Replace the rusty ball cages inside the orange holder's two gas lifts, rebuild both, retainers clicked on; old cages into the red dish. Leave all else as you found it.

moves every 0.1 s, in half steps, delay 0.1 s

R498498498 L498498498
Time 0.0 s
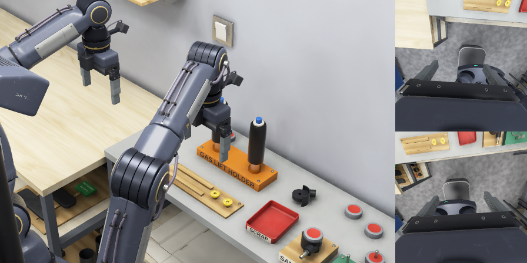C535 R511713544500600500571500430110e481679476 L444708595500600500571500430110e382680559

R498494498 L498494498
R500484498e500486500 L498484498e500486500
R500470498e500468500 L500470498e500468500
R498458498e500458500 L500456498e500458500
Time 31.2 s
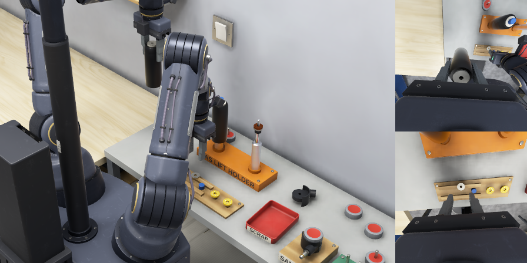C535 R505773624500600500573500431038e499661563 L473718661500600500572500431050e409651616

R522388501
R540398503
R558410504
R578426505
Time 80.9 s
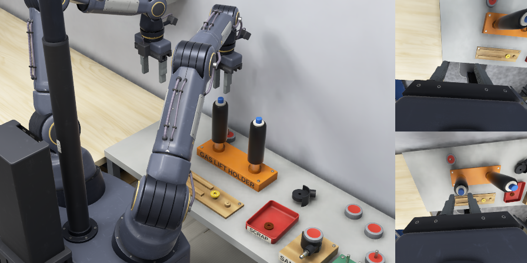C535 R523740655500600500572500431031e504675579 L473734661500600500572500431066e411652618

R500538496
R500540496
R498532496
R498518496
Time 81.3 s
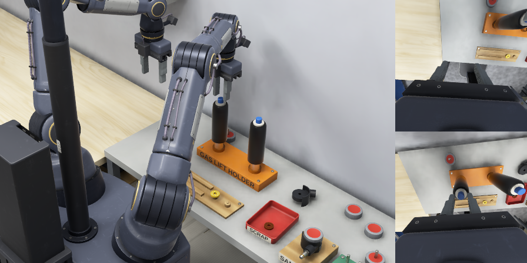C535 R523748655500600500572500431031e504676580 L473734661500600500572500431066e411652618

R500508498
R500502498
hold
hold
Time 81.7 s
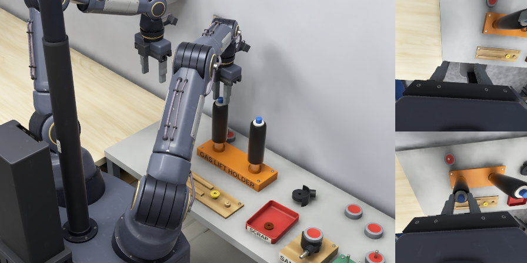C535 R523751655500600500572500431031e504677580 L473734661500600500572500431066e411652618

R500498496500500500469
hold
hold
hold
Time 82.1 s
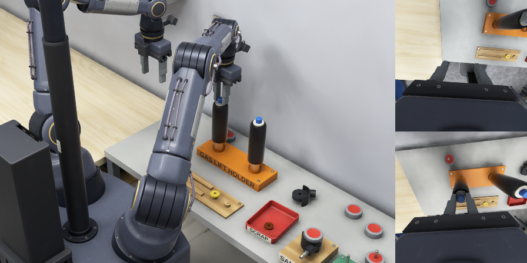C535 R523751655500600500572500431018e504677580 L473734661500600500572500431066e411652618

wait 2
R500496498
R500492498
R500486498
R500478496
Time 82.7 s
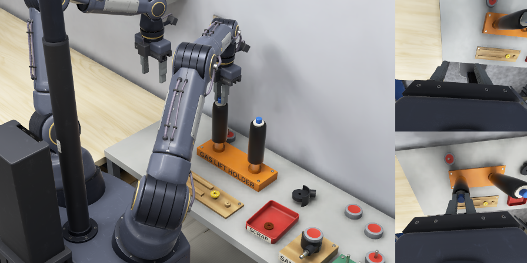C535 R523751655500600499572500431017e504677580 L473735661500600500572500431066e411652618

R500468496
R500474496
R500478498
R500486498
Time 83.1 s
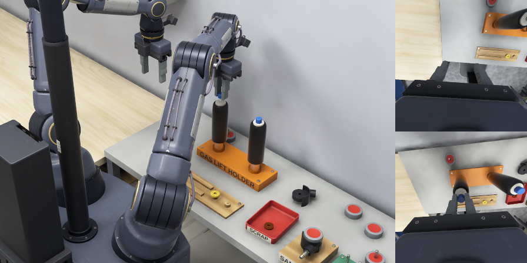C535 R523746654500600500572500431017e504676579 L473734661500600500572500431066e411652618

R498494496
hold
hold
R499482492
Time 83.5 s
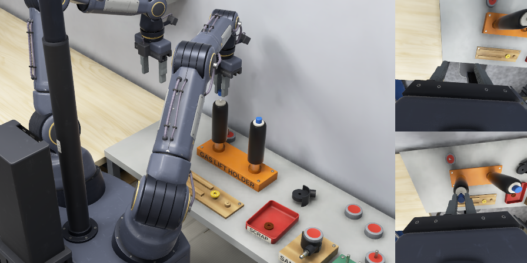C535 R523744654500600500572500431017e504675579 L473734661500600500572500431066e411652618

R495468482
R487470455
R479484426
R472496406e479430422
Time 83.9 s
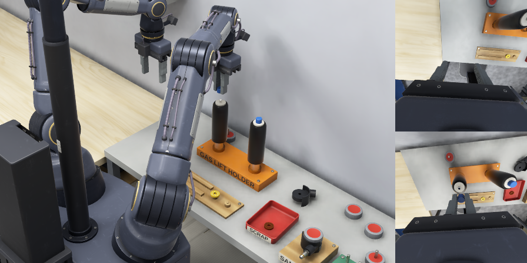C535 R522739650500600500572500431017e503670574 L473735661500600500572500431066e411652618

R469506396500500500500e480436416
R467522396
R470542402
R474562414
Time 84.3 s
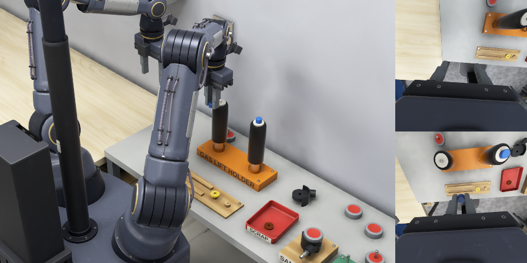C535 R515742627500600501572500431017e499654553 L473734661500600500572500431066e411652618

R479578428
R483594449
R488604467
R495610482
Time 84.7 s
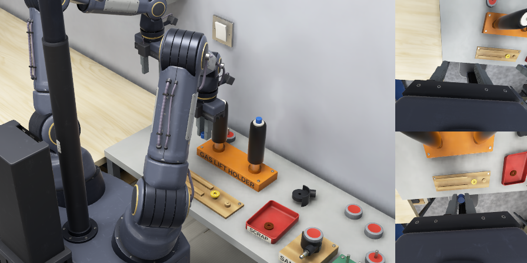C535 R511761613500600500572500431017e499655554 L473734661500600500572500431066e412652618

R499608492
R498608496
R498608498
R500590500
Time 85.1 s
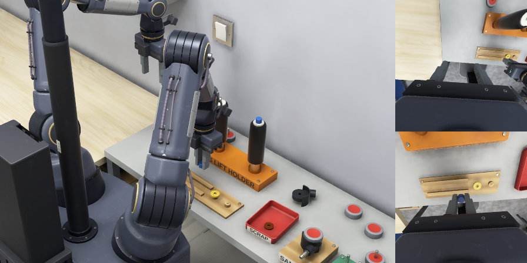C535 R510785612500600500572500431017e501665569 L473734661500600500572500431066e411652618

R500572498
R500546498
R500530498
R500514498
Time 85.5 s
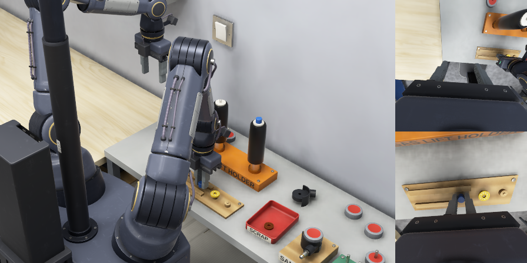C535 R510800612500600500572500431017e502672576 L473734661500600500572500431066e411652618

hold
hold
R500498498
hold
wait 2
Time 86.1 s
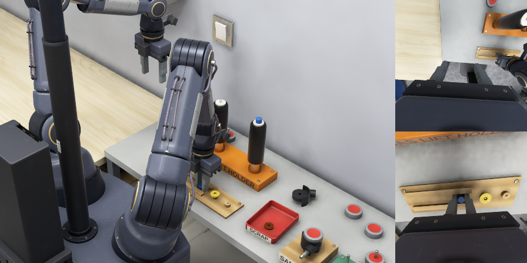C535 R510800612500600500572500431017e502672576 L473734661500600500572500431066e411652618

R500498498500500500514
hold
hold
hold
R498494498
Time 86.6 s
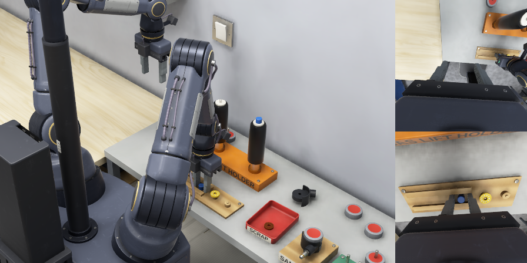C535 R510800612500600500572500431031e502672576 L473734661500600500572500431066e411652618

R498478498
R502454496 L506498496
R511424493 L520500493
R523406487 L541504491
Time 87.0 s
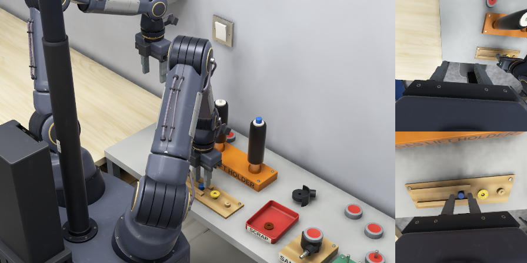C535 R511791612500600500572500431031e502666570 L474735661500600500572500431066e413652618

R539402481 L567508486
R552408475500500500508 L587512486
R558410472 L597512484
R558412472 L599512485
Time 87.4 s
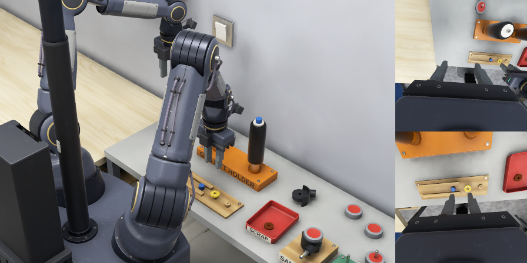C535 R521770607500600501572500431031e506656553 L492737659500600500572500431066e426655623

R558410472 L601512483
R556412474 L597512482
R556414474 L593512484
R550424477 L583510487
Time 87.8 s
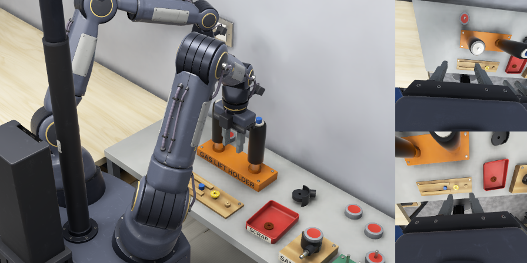C535 R534751602500600501572501431039e509651539 L514740655500600500572501431066e444662625

R537444482 L561508490
R521466489 L535504492
R506484494 L512500497
hold
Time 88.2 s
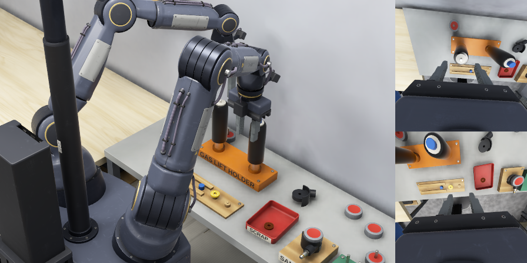C535 R540742599500600500572500431039e510650534 L523741654500600500572501431066e452666625

hold
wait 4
R496498500 L496498500
hold
hold
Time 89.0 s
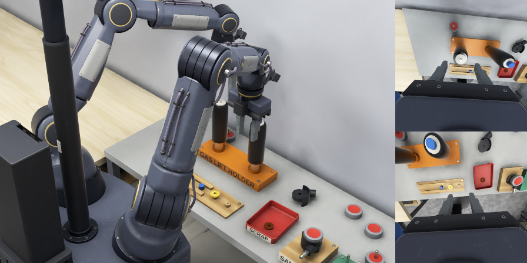C535 R540742599500600500572500431039e510650534 L523741654500600501572500431066e452666625

L498500500
hold
hold
L498508498
L498520498
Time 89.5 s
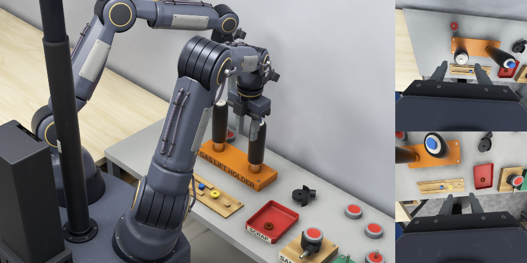C535 R540742599500600500572500431039e510650534 L523742654500600501572500431066e452666625

L498540500
L498558502
L498568500
L498568498
